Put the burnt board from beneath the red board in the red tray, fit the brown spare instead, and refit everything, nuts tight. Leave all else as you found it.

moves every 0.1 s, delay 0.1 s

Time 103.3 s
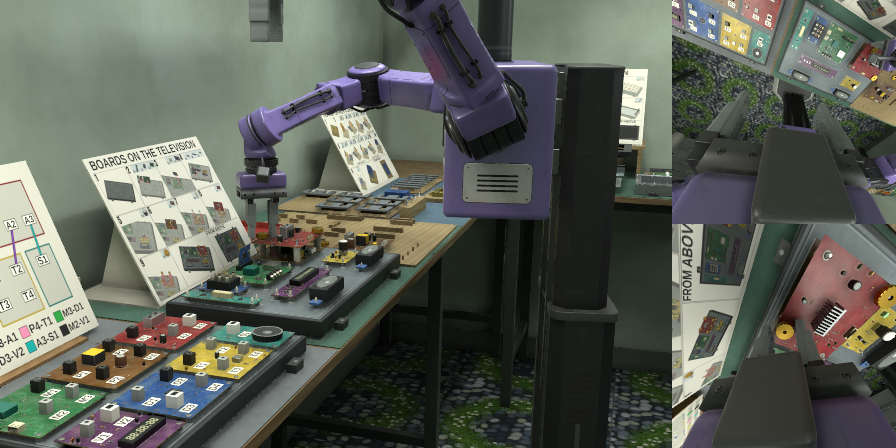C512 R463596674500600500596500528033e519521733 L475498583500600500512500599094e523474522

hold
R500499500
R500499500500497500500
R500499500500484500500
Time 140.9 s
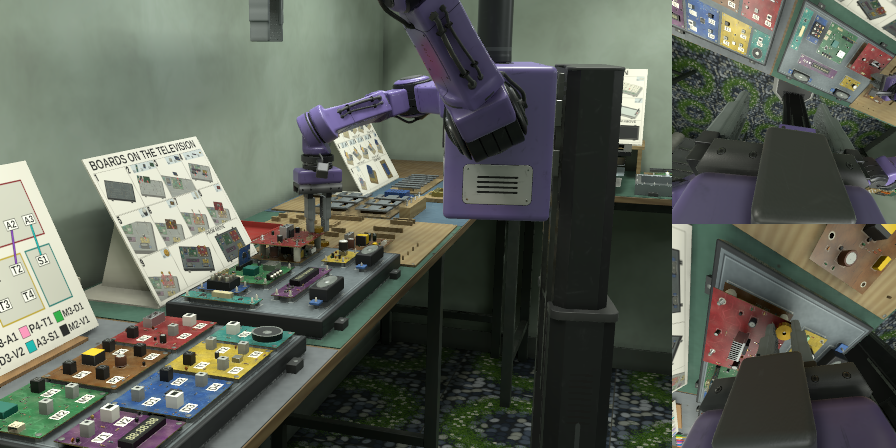C512 R491596689500600500595500532021e546528751 L475498583500600500512500599094e523474522

R501500500500497500500
R501500500500484500500e501503500
R501500500500467500500
R500500500500447500500
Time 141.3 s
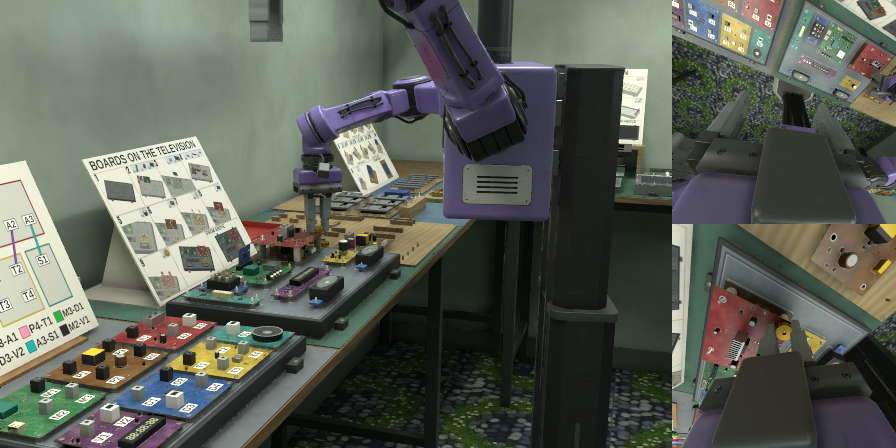C512 R491596689500600500592500539021e546528751 L474498583500600500512500599094e523474522

R500500500500432500500e500506499
R500500500500423500500
R500500500500419500500
R500500500500418500500e501504500
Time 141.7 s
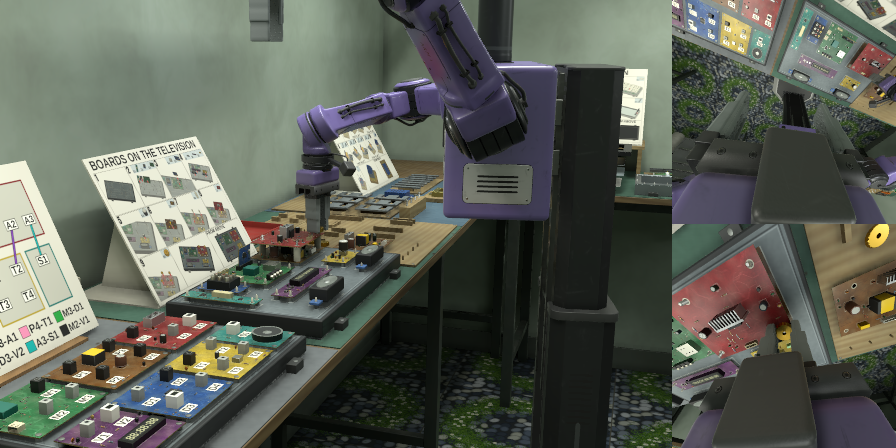C512 R491596689500600500545500589021e546530751 L475497583500600500512500599094e523474522

R500500500500417500500
R500500499500417500500e501506500
R500500499500417500500
R500500499500417500500
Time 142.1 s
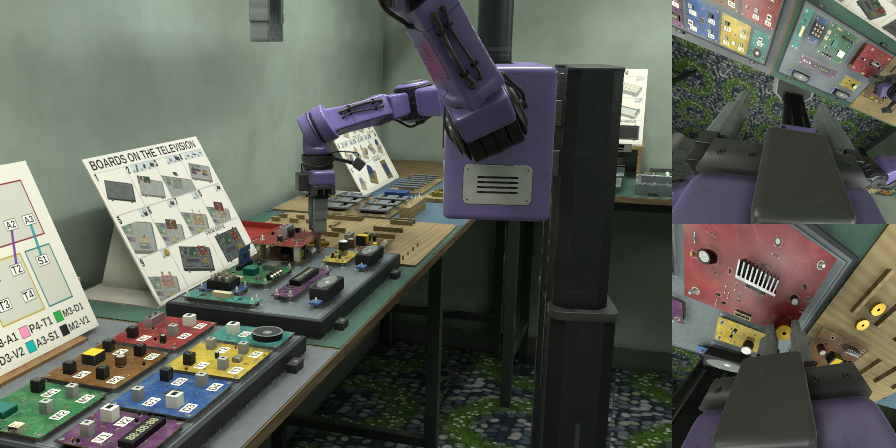C512 R491596689500600500459500591021e547531752 L475497584500600500512500599094e523474522

R500500499500417500500e502507500
R500500499500417500500
R501500499500417499500
R501500499500417499500
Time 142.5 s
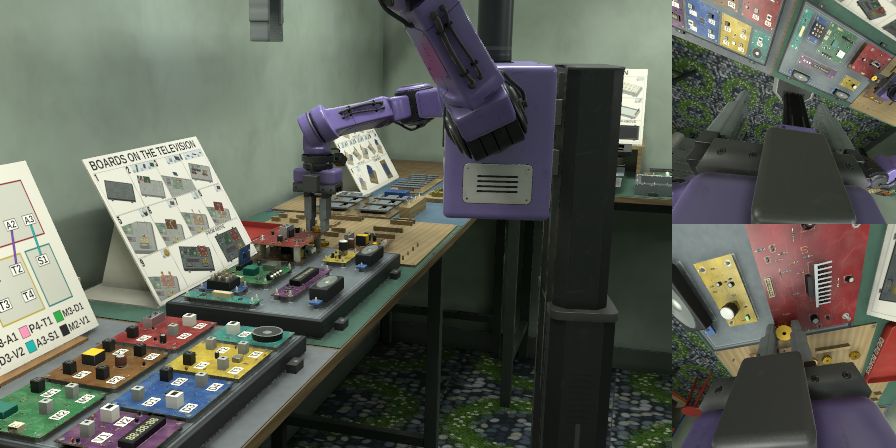C512 R491596689500600500403500525021e547533751 L475497584500600500512500599094e523474522

R501500499500417500500e500504499
R501500499500417500500
R501500499500417500500e501508499
R501500499500417500500
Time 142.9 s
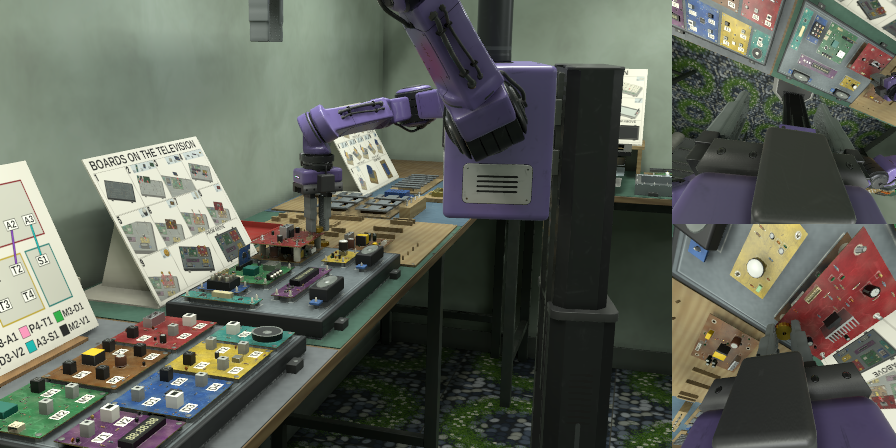C512 R491596689500600500420500440021e547534751 L474498584500600500512500599094e523474522

R501500499500417500500
R501500499500417500500e500505499
R501500499500417500500
R501500499500417500500
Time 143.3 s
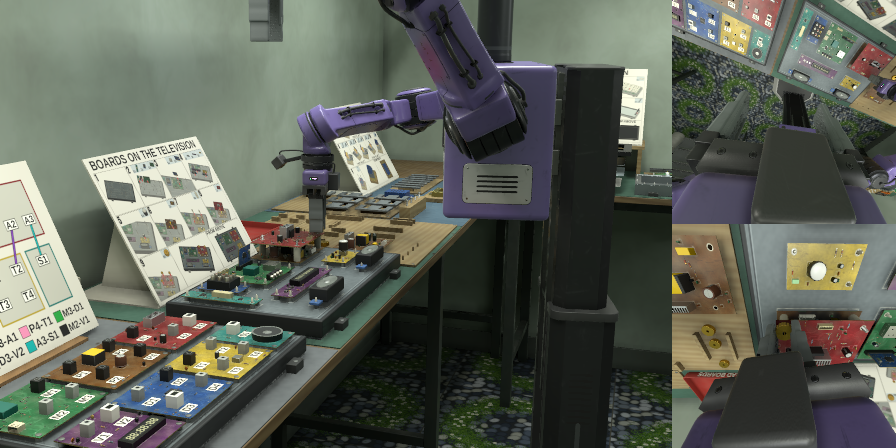C512 R491596689500600500497500400021e547535751 L475498583500600500512500599094e523474522

R501500499500419500500e501507499
R501500499500426500500
R501500500500438500500
R501500500500458500500
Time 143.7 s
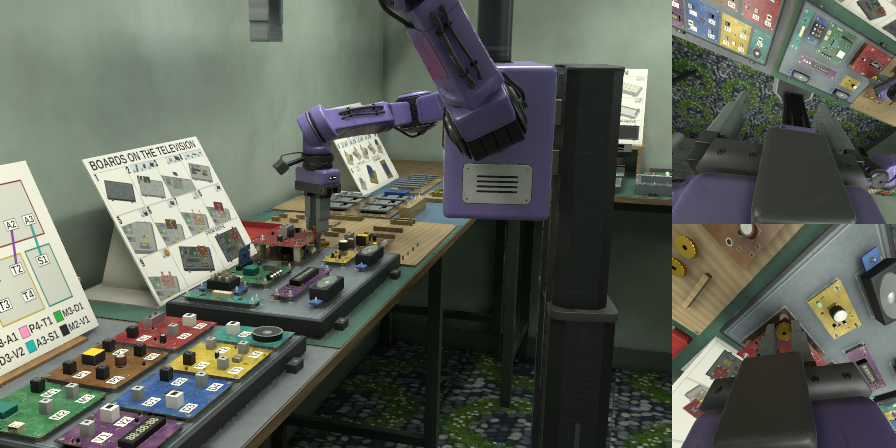C512 R491596689500600500573500432021e548537751 L474498584500600500512500599094e523474522

R501500500500477500500
hold
hold
hold
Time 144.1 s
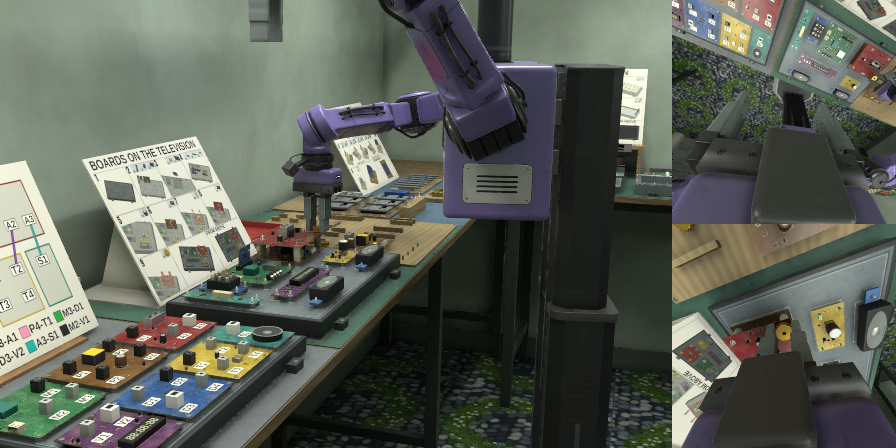C512 R491596689500600500589500455021e548537751 L474498583500600500512500599094e523474522

hold
R501500500500500500512
hold
hold
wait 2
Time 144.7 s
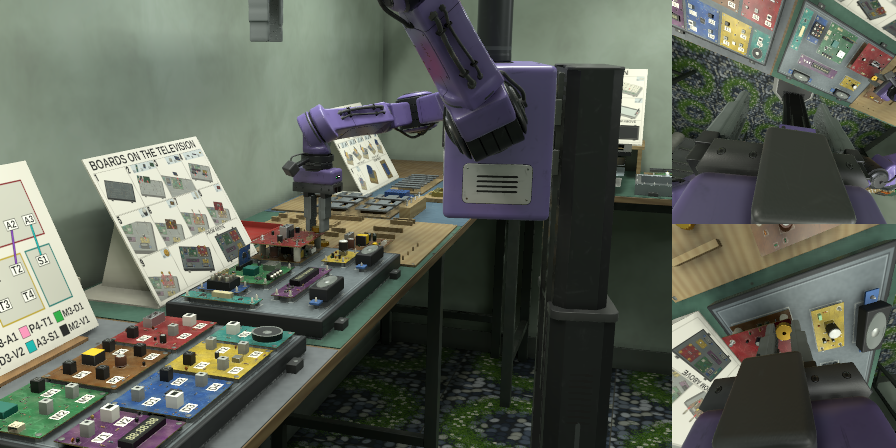C512 R491596689500600500590500456032e548537751 L474498583500600500512500599094e523474522

hold
R500500500500509500500
R499500500500524500500
R500500500500543500500e499500499
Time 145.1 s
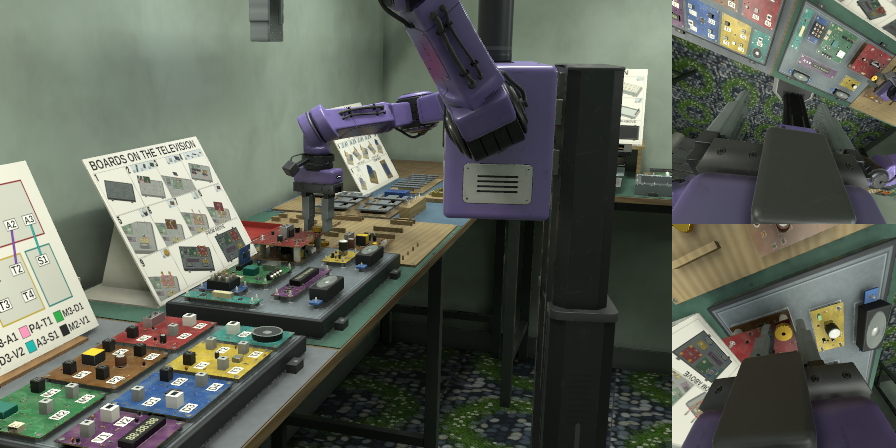C512 R491596689500600500588500452033e548537751 L475498583500600500512500599094e523474522

R500499500500561500500
R500499500500573500500
R500499500500580500500
R500500500500582500500e499496500
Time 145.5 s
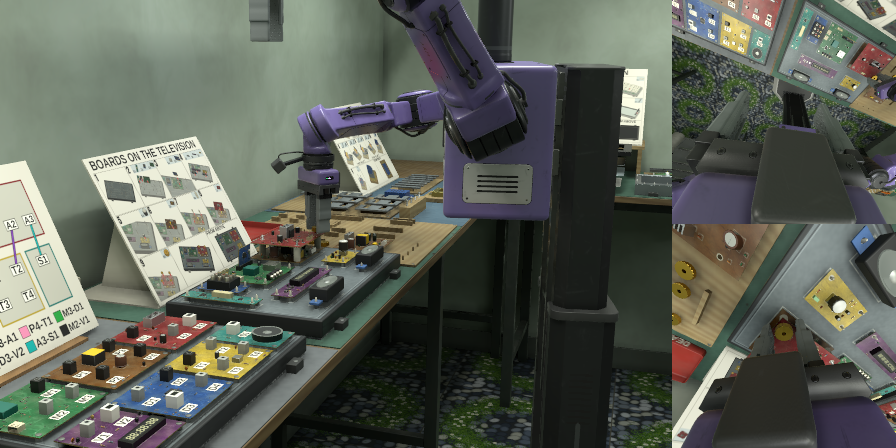C512 R491596689500600500543500409033e548537751 L475498583500600500512500599094e523474522

R500500500500583500500
R500500500500583500500
R500500500500583500500e498497499
R500500500500583500500
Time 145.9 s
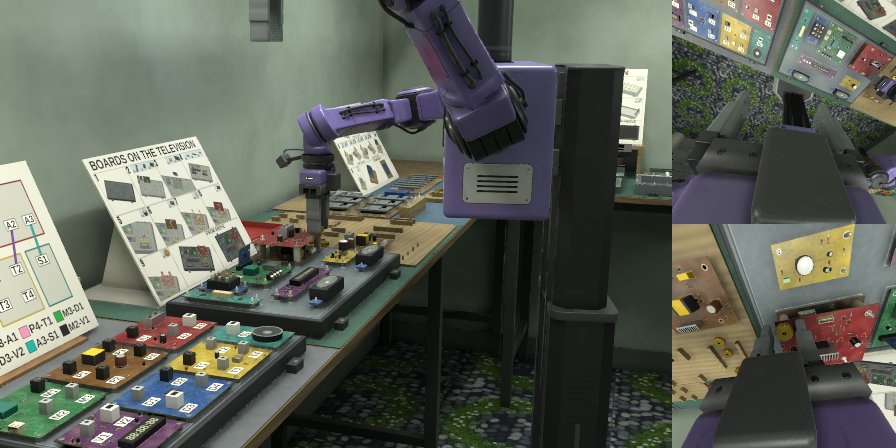C512 R491596689500600500456500410033e548535751 L475498583500600500512500599094e523474522

R500500500500583500500
R500500500500583500500e499497500
R500500500500583499500
R500500500500583499500
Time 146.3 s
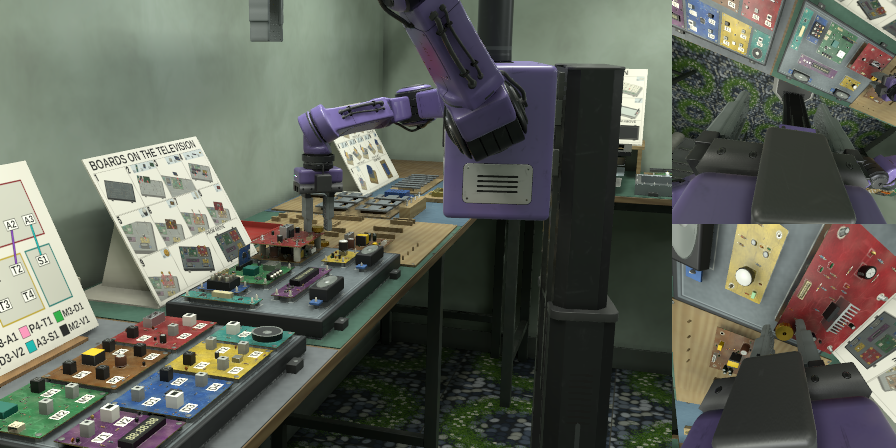C512 R491596689499600500402499479033e547534752 L475498583500600500512500599094e523474522

R500500500500583499500
R500499500500583500500e499495500
R500500499500583500500
R500500500500583500500e500498500
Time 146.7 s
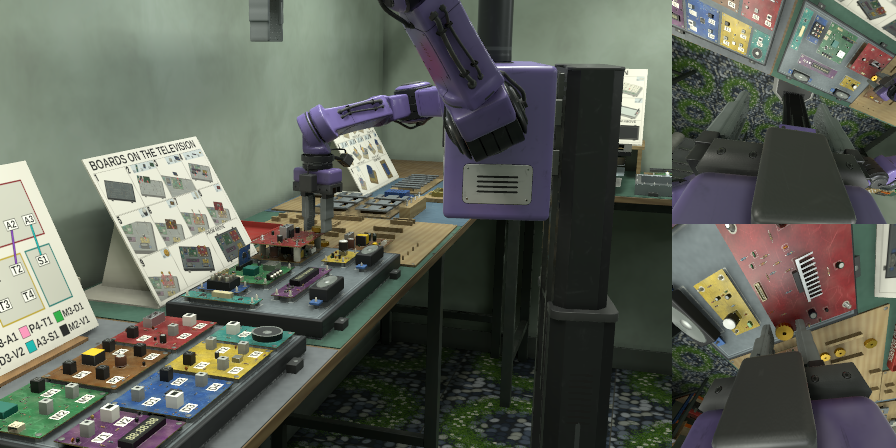C512 R491596689500600500422500563033e547532751 L475498583500600500512500599094e523474522

R500500500500583500500
R500500500500583500500
R501500500500582500500e501497501
R500499500500582500500
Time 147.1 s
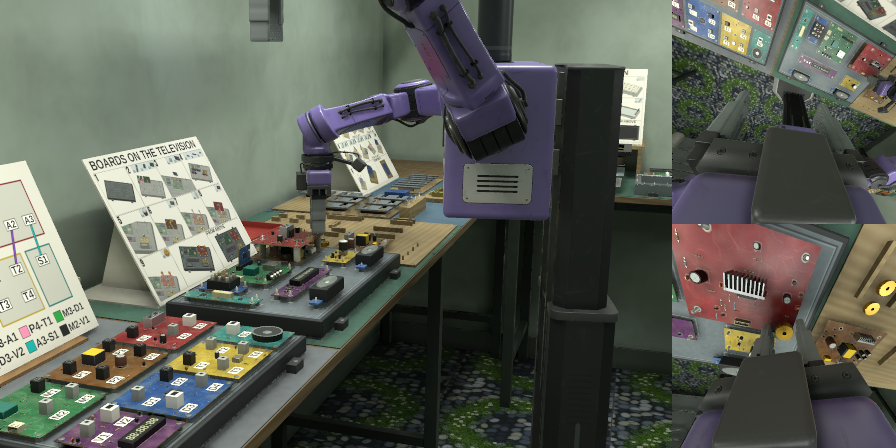C512 R491596689500600500501500600033e546531751 L475498583500600500512500599094e523474522

R501500500500583500500
R500500500500578500500e499496500
R500500500500569500500
R500500500500552500500
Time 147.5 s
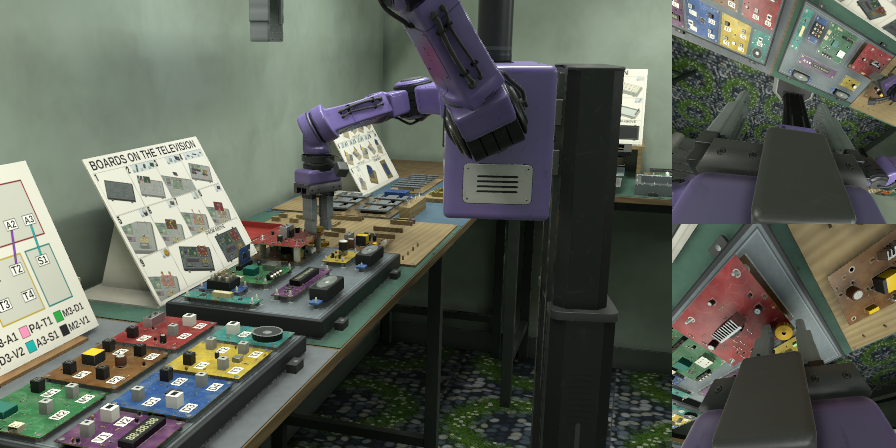C512 R491596689500600500577500564033e546529752 L475498583500600500512500599094e523474522

R500500500500532500500
R500499500500515500467
hold
hold
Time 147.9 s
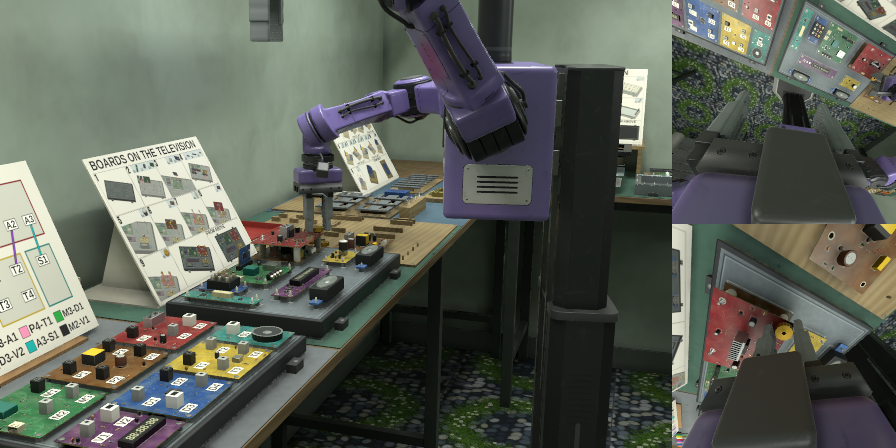C512 R491596689500600500595500532022e546529751 L475498583500600500512500599094e523474522

hold
R500500500500491500500
R500500500500476500500e501505500
R500500500500457500500
R500500500500439500500
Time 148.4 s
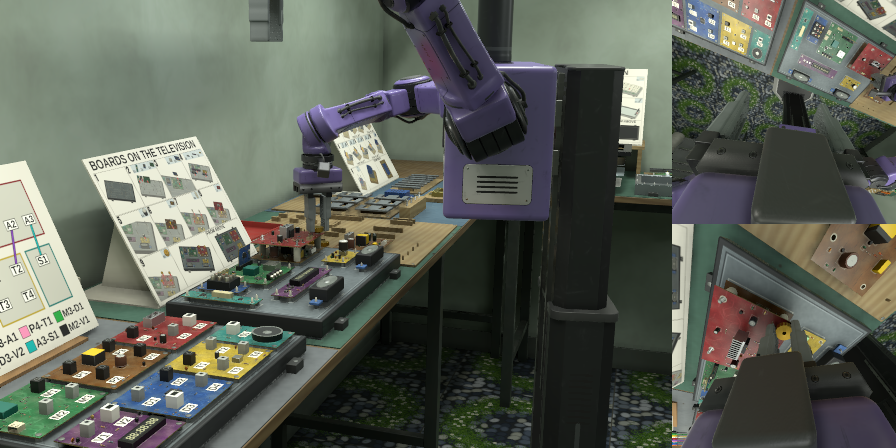C512 R491596689500600500592500539021e546529751 L475497583500600500512500599094e523474522

R500500500500427500500
R500500500500421500500e501505500
R500500500500418500500
R500500500500417500500
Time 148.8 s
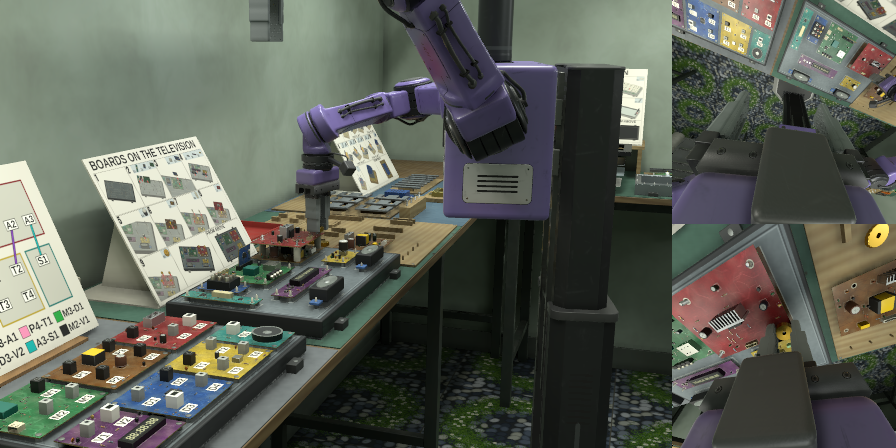C512 R491596689500600500545500589021e546530751 L475498583500600500512500599094e523474522

R500500500500417500500e500505499
R500500499500417500500
R500500499500417500500
R500500499500417500500e501505500
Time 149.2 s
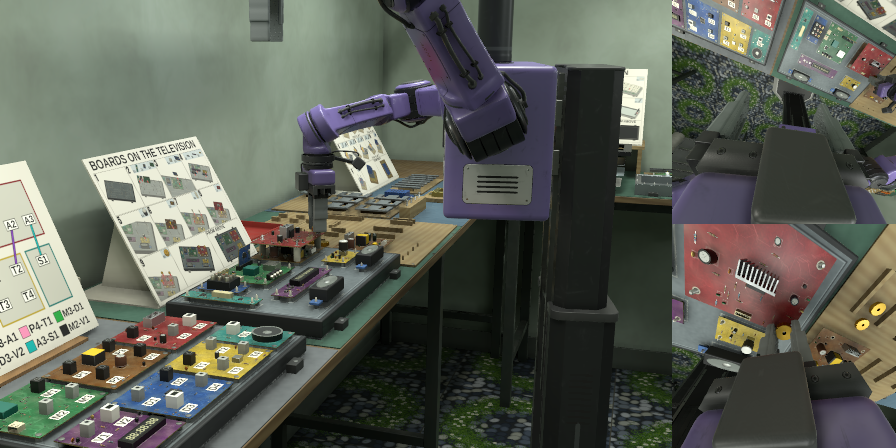C512 R491596689500600500459500591021e547531752 L475497583500600500512500599094e523474522

R500500499500417500500
R500500499500417500500
R501500499500417500500e502507500
R501500499500417500500
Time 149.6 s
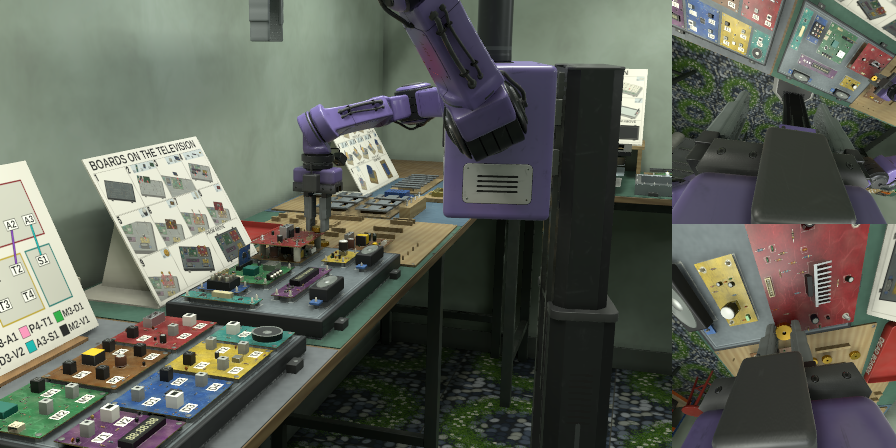C512 R491596689500600500403500525021e547532751 L475497584500600500512500599094e523474522

R501500499500417500500
R501500499500417500500
R501500499500417500500e500506499
R501500499500417500500
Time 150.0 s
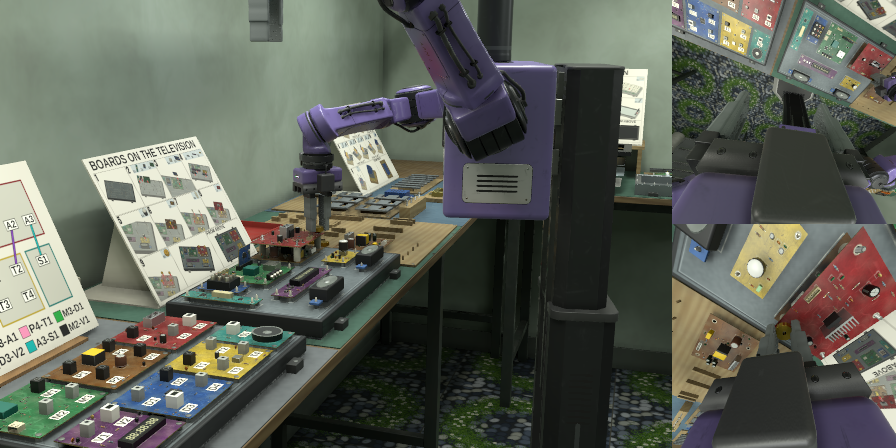C512 R491596689500600500420500440021e547534751 L474498584500600500512500599094e523474522

R501500499500417500500
R501500499500417500500e501507499
R501500499500417500500
R501500499500417500500
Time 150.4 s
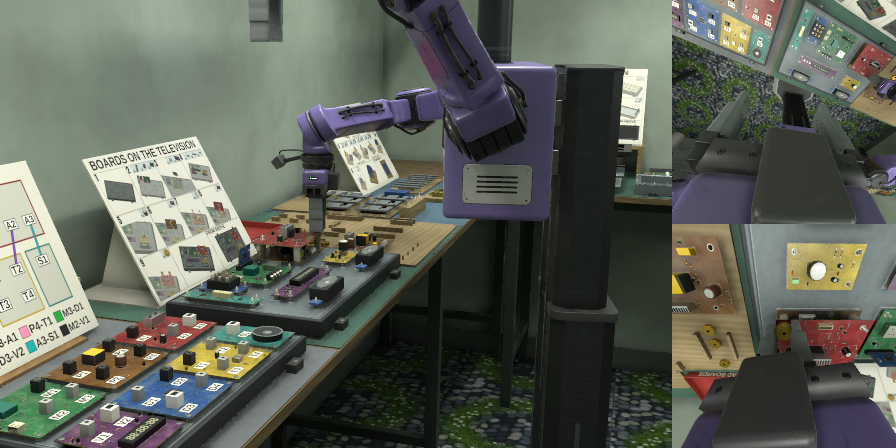C512 R491596689500600500497500400021e547535751 L474498584500600500512500599094e523474522

R501500499500422500500
R501500500500431500500e501506499
R501500500500448500500
R501500500500468500500
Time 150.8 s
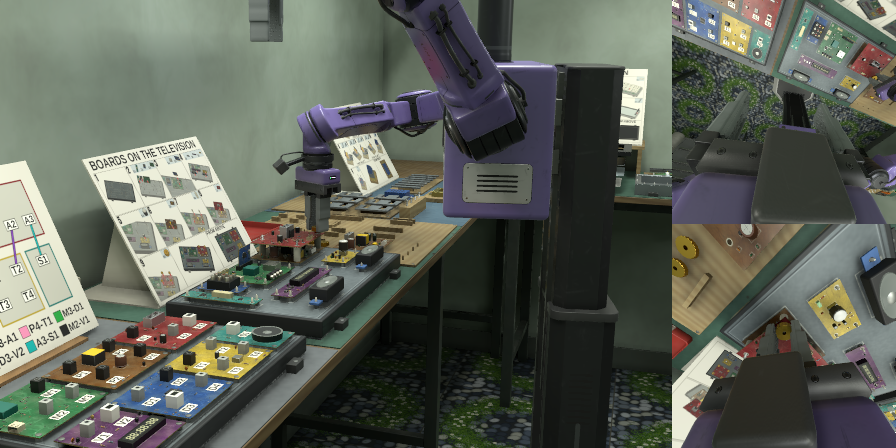C512 R491596689500600500573500432021e548537751 L475498583500600500512500599094e523474522

hold
hold
hold
hold
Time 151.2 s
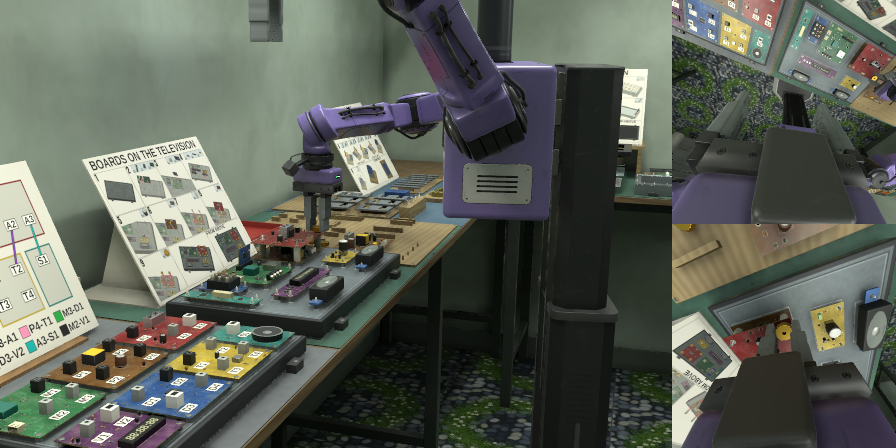C512 R491596689500600500589500455021e548538751 L474498583500600500512500599094e523474522

R501500500500500500512
hold
hold
hold
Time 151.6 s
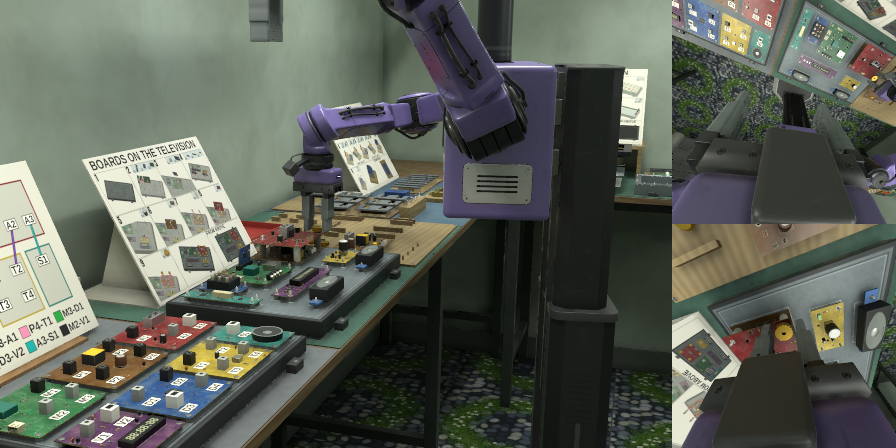C512 R491596689500600500590500455033e548538751 L475498583500600500512500599094e523474522

R499500500500503500500
R499500500500516500500
R500500500500533500500
R500499500500553500500
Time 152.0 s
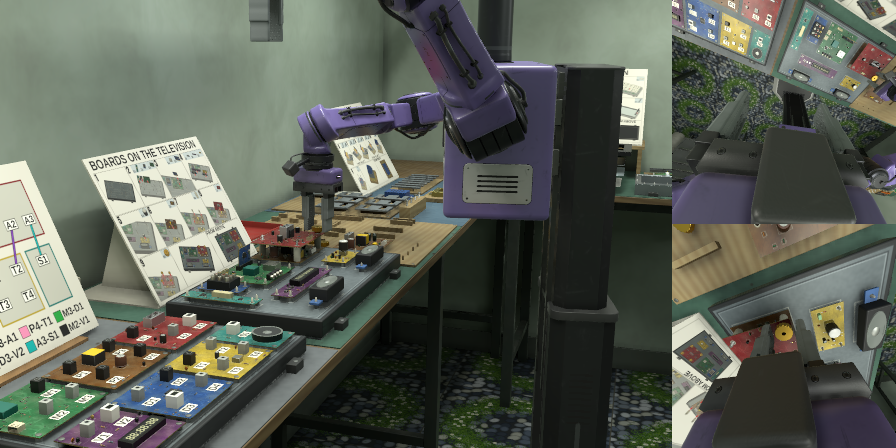C512 R491596689500600500588500452033e548538751 L475498583500600500512500599094e523474522

R500499500500568500500e499497500
R500500500500577500500
R500500500500581500500
R500500500500582500500
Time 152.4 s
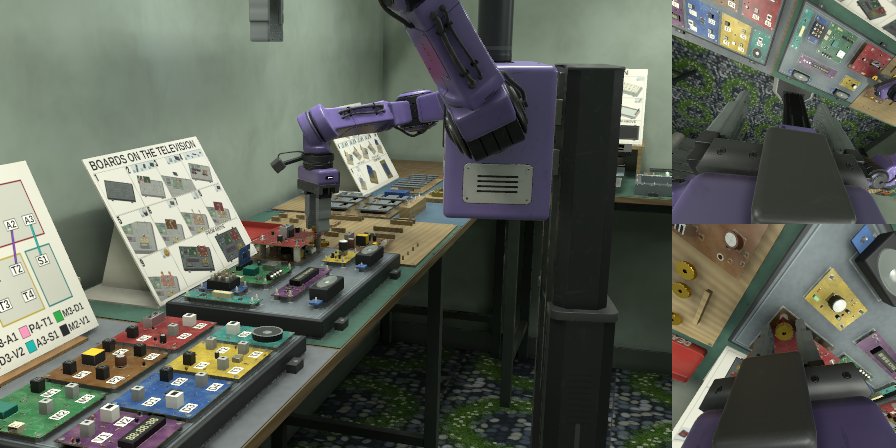C512 R491595689500600500542500409033e548537751 L475498583500600500512500599094e523474522

R500500500500583500500e499496500
R501500500500583500500
R501500500500583500500
R500500500500583500500e499496500
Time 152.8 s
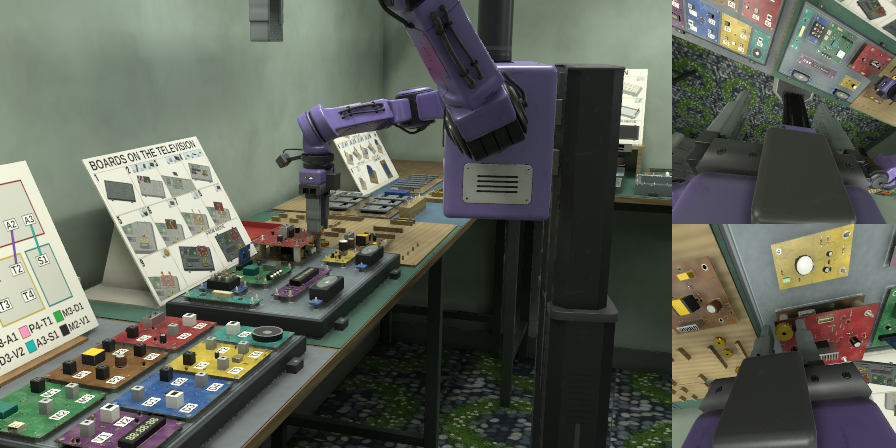C512 R491596689500600500456500410033e547535751 L475498583500600500512500599094e523474522

R500499500500583500500
R500500500500583500500
R500500500500583500500e498497499
R500500500500583500500
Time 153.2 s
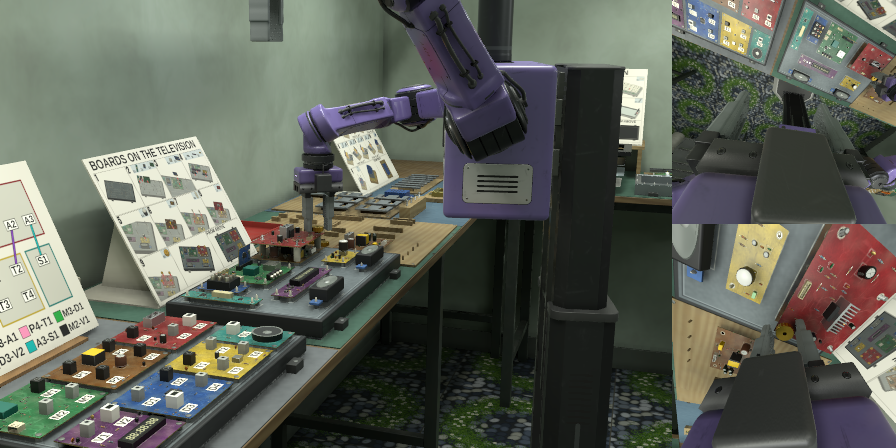C512 R491595689500600500402500479033e547533752 L475498583500600500512500599094e523474522

R500500500500583499500
R500500500500583500500e499498500
R500500500500583500500
R500500499500582500500
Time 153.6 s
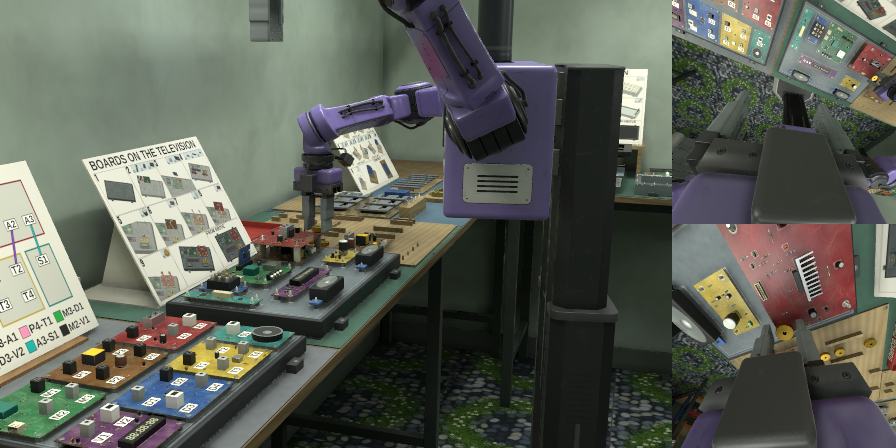C512 R491595689500600500422500563033e547532751 L475498583500600500512500599094e523474522

R500500500500583500500
R500499500500583500500e499496500
R500500500500583500500
R501500500500583500500
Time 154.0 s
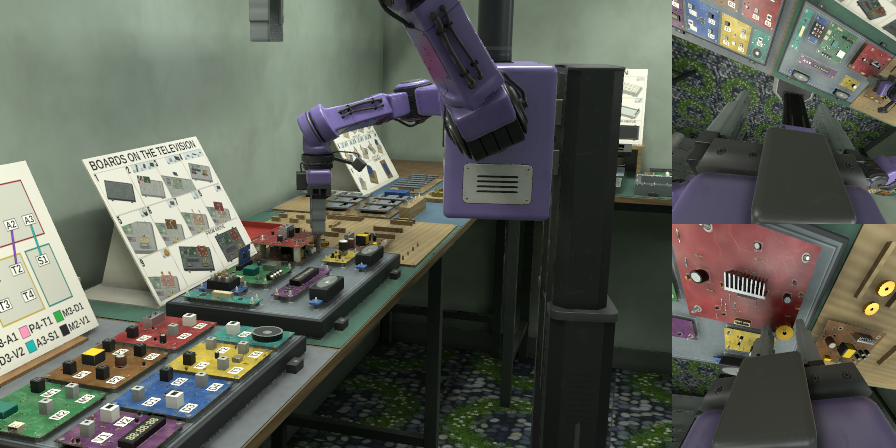C512 R491596689500600500501500600033e546530751 L475498583500600500512500599094e523474522

R500500500500581500500e499495500
R500500500500574500500
R500499500500562500500
R500500500500541500500
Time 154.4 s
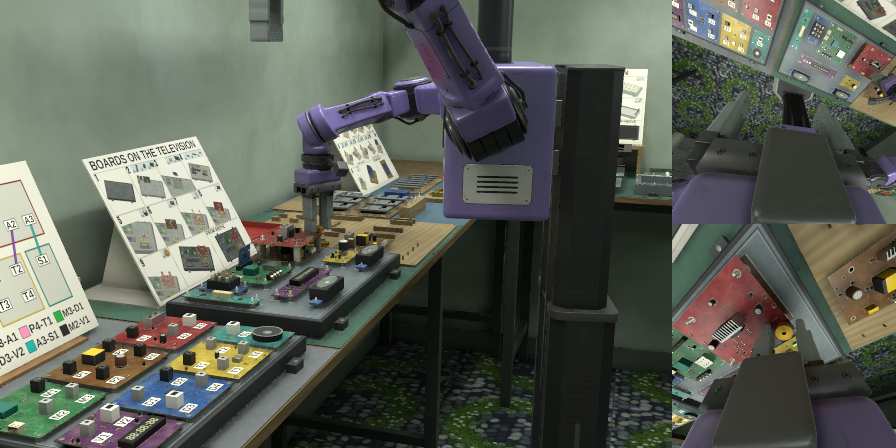C512 R491596689500600500577500564033e546529751 L475497583500600500512500599094e523474522

R500499500500522501467
hold
hold
hold
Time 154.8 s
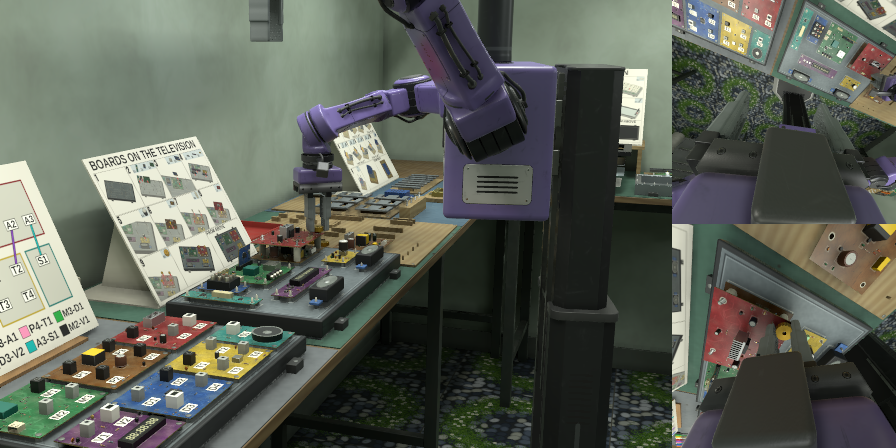C512 R491596689500600500595500532022e546528751 L475498583500600500512500599094e523474522

R501500500500498500500
R501500500500485500500e501504500
R501500500500468500500
R501500500500448500500
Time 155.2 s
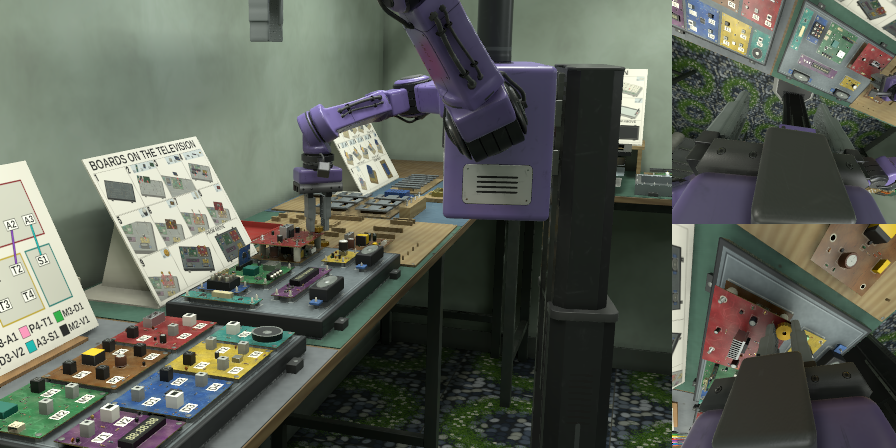C512 R491596689500600500592500538021e546528751 L474498583500600500512500599094e523474522

R500500500500434500500e501504500
R500500500500425500500
R500500500500421499500e501508500
R500500500500420499500
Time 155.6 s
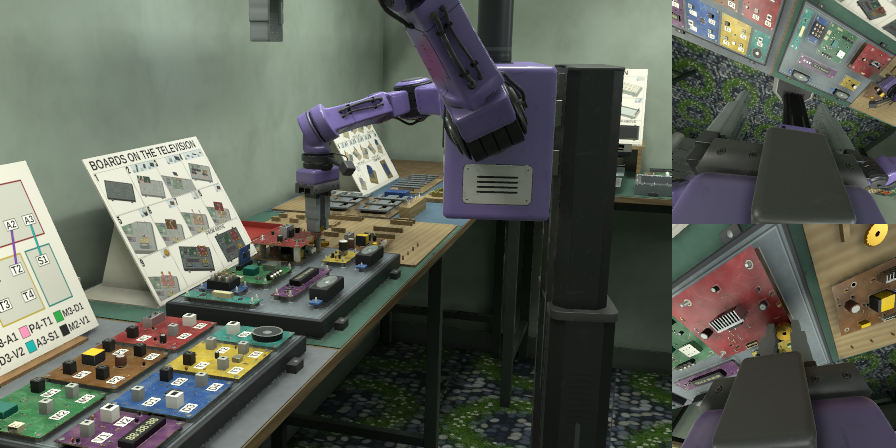C512 R491595689500600500547500588021e546530752 L475497583500600500512500599094e523474522

R501500499500419499500
R501500499500419500500
R501500499500419500500e501504500
R501500499500419500500
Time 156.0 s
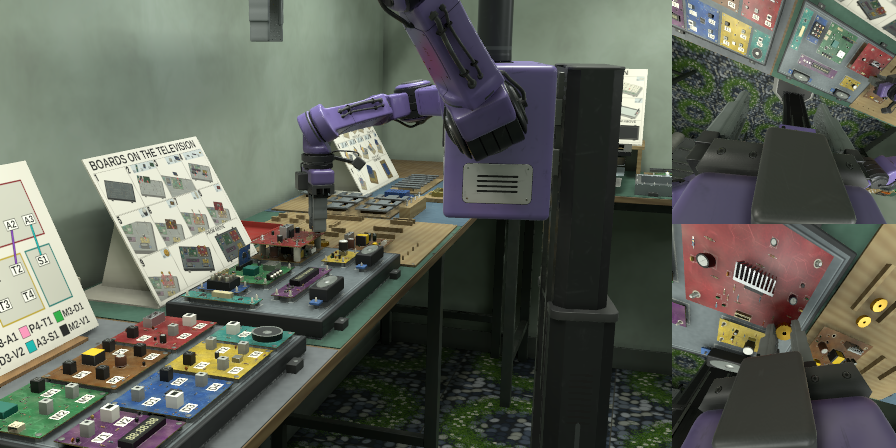C512 R491595689500600500462500593021e547531751 L475498584500600500512500599094e523474522

R501500499500419500500
R501500499500419500500e502507500
R501500499500419500500
R501500499500419500500
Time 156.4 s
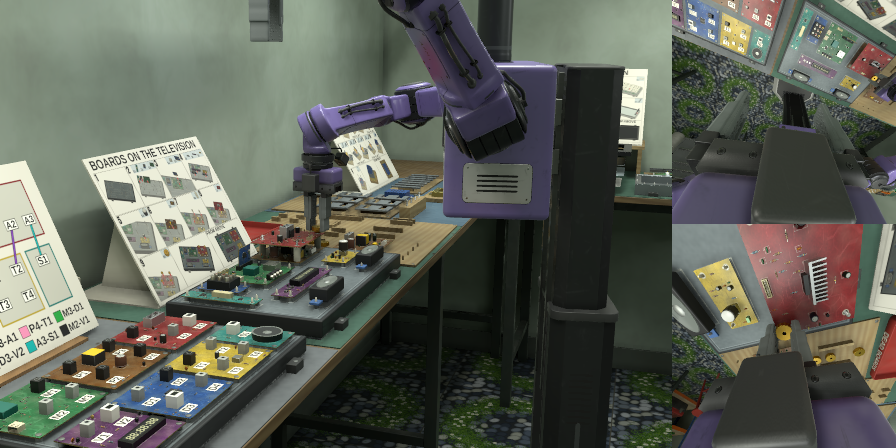C512 R491595689500600500405500531021e547532751 L474498584500600500512500599094e523474522

R501500499500419500500
R501500499500419500500e500505499
R501500499500419500500
R501500499500419500500
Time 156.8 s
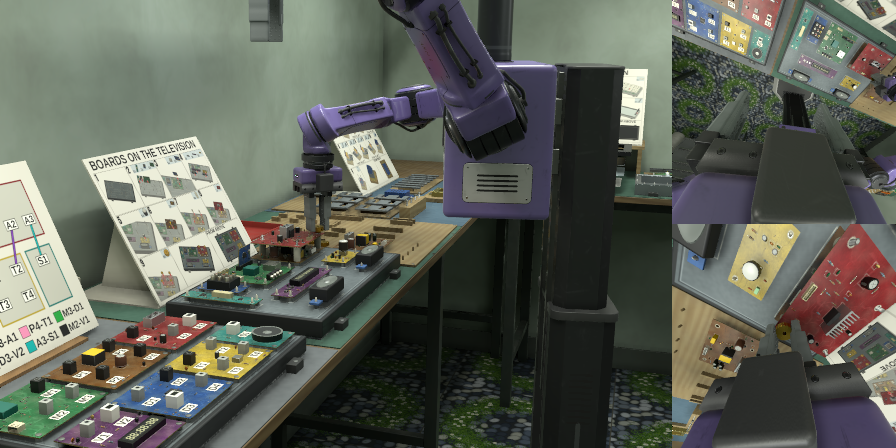C512 R491595689500600500415500447021e547534751 L475498583500600500512500599094e523474522

R501500499500419500500e500505499
R501500499500419500500
R500500500500421500500
R500500500500428500500e501507499
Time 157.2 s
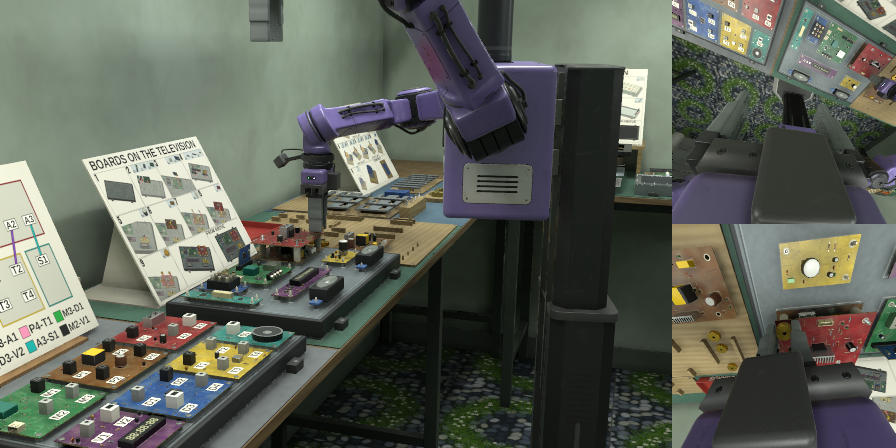C512 R491595689500600500487500401021e547535751 L475498583500600500512500599094e523474522

R500500500500440500500
R500498500500460500500
R501496500500478500500
hold
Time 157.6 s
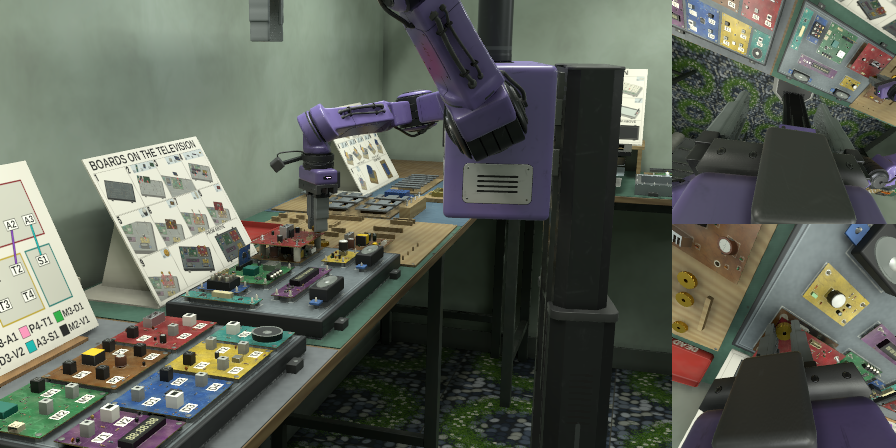C512 R491595689500600500547500412021e548537751 L475497583500600500512500599094e523474522

hold
hold
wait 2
R500491500
R500483501500502500500
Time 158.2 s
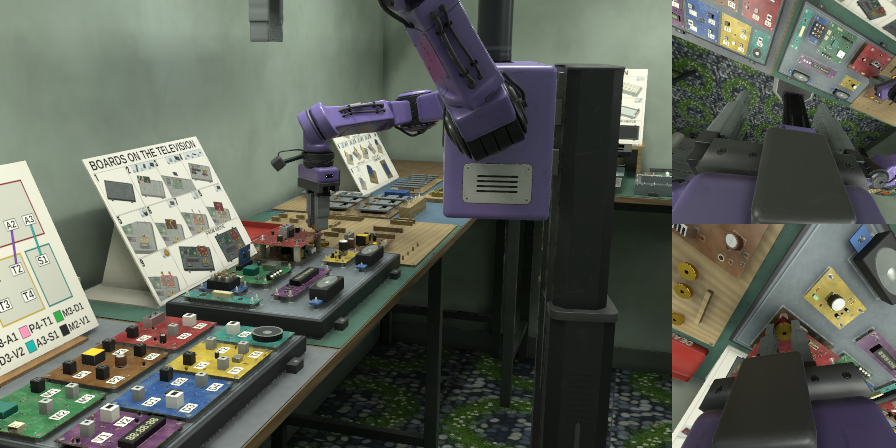C512 R491594689500600500551500414021e548536751 L475498583500600500512500599094e523474522

R498477505500515500500
R496478512500530500500
R494484519500548500500
R492491525500561500500
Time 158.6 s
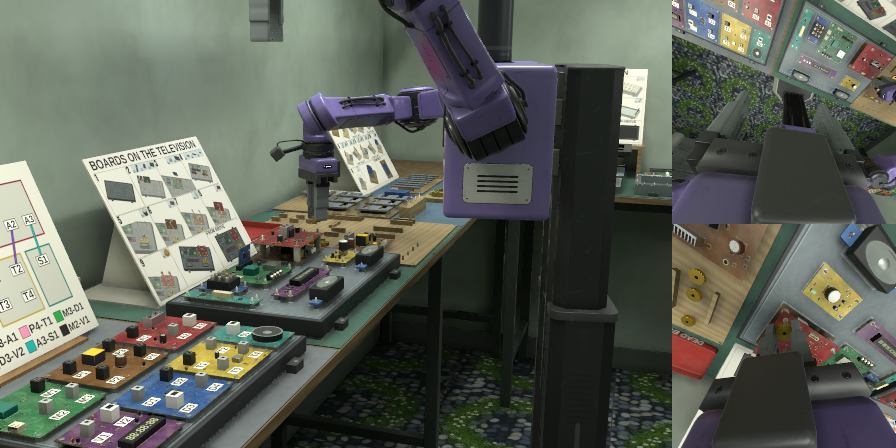C512 R491589690500600500540500408021e548534752 L475498583500600500512500599094e523474522

R491497528500569500500e512494504
R491499530500572500500e513496504
R491500530500573500500
R491499530501573500500
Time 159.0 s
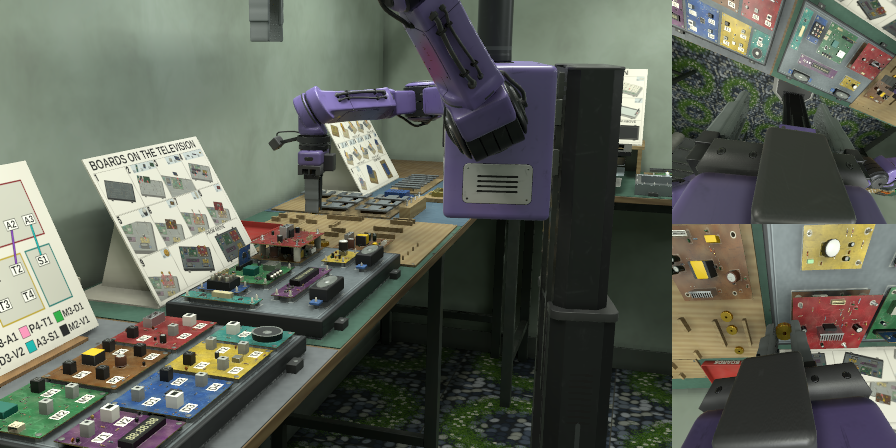C512 R488587699500600500473500404021e552531753 L475498583500600500512500599094e523474522

R490499529501573500500
R491500529500573500500
R490500529500573500500
R491500530500573500500e507498501
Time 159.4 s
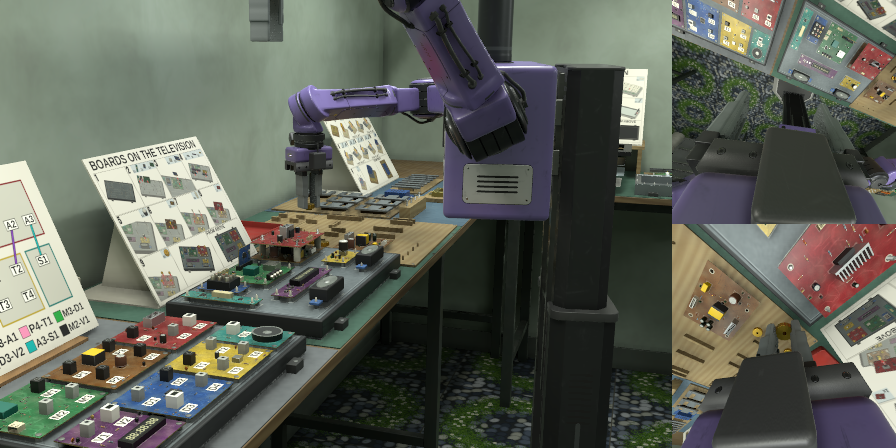C512 R485587708500600500412500452021e555529754 L475497583500600500512500599094e523474522

R491500530500573500500e506500501
R491499529500573500500
R491500529500574500500
R491499529500574500500
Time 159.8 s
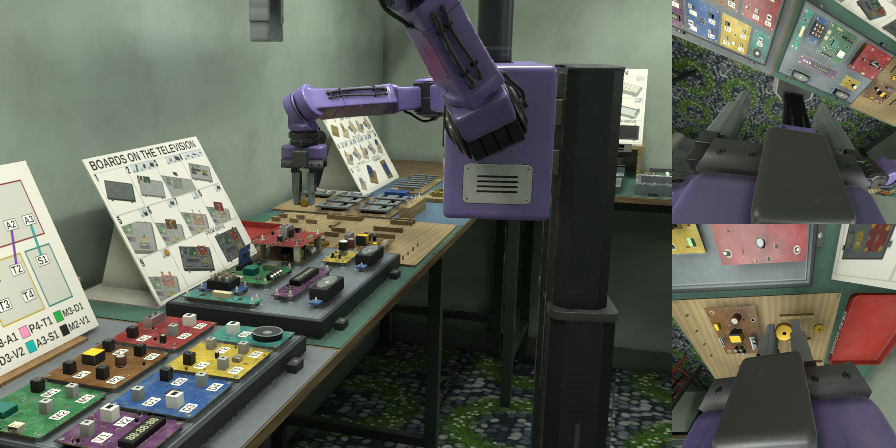C512 R482587717500600500404500529021e557529755 L475497583500600500512500599094e523474522

R491500529500573500500
R491500529500571500500
R491503528500567500500
R492506526501563500500
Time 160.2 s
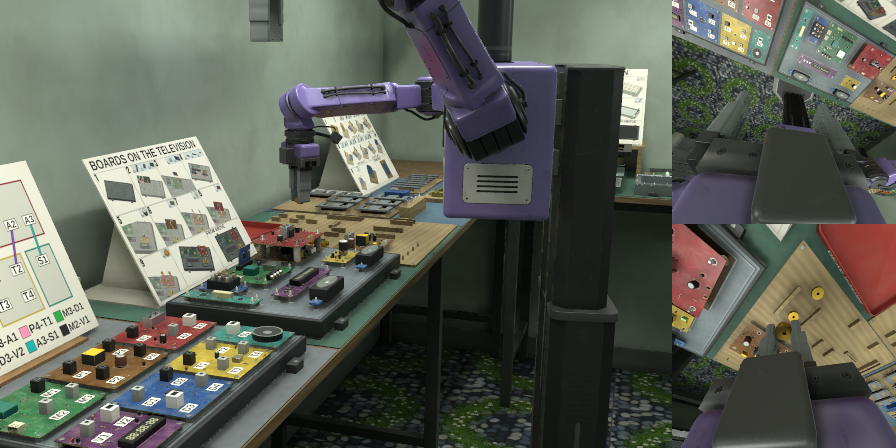C512 R480587726500600500453500588021e558527755 L475498583500600500512500599094e523474522

R493514522501555500500e499503499
R494523518501547500500e498507499
R496536512500533500500
R498547508500520501500
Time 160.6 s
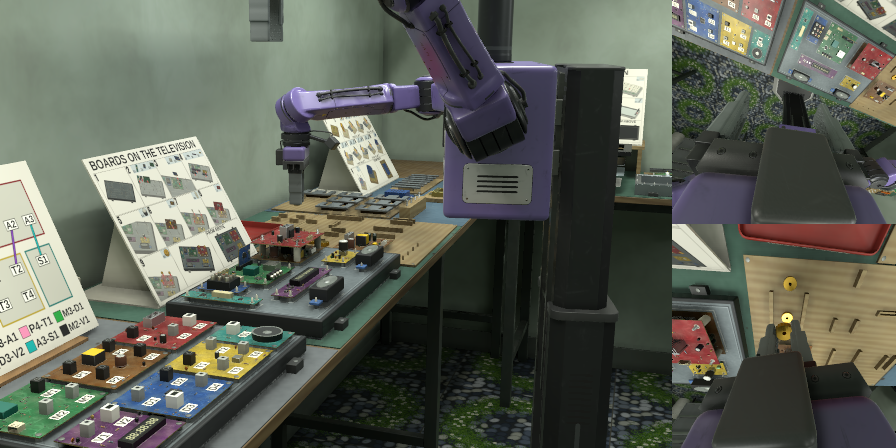C512 R477590734500600500515500599021e558528755 L475498583500600500512500599094e523474522

R499552504
R500552502
R500543500
R500532500500500500500
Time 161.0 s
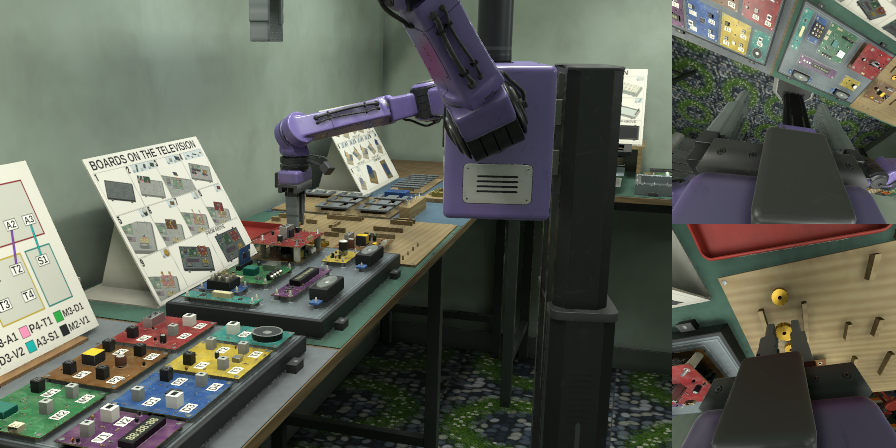C512 R477605736500600500532500595021e556531754 L475497583500600500512500599094e523474522

R500518499
hold
R501503500
hold
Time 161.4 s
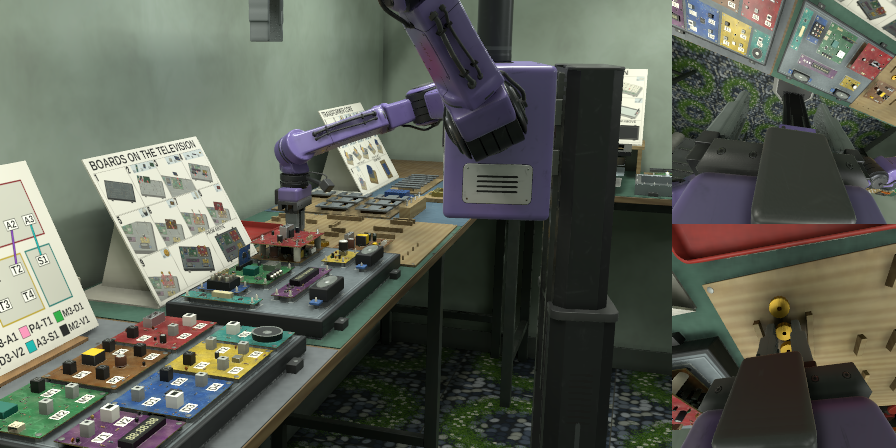C512 R476613736500600500532500595021e554533754 L475498583500600500512500599094e523474522

hold
R501500500500500500513
hold
R500500500
